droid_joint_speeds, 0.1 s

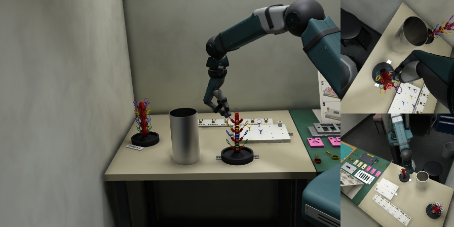R joints -1 35 79 64 -34, 599 3 172, -45 -35 -82, 68 46 -57, 0, tips 15 41 125, 18 50 125, 7 44 67. Torso joints 577. Base. Camera -373 868 653, 79 -51 -34, -57 -82 -8

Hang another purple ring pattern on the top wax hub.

[-0.01, 0.02, -0.04, 0.02, 0.01, 1.00, -0.005, -0.047, 0.001, -0.006, 0.051, 0.005, 0.000, 0.000, 0.024, 0.000, 0.000, 0.000, 0.00]
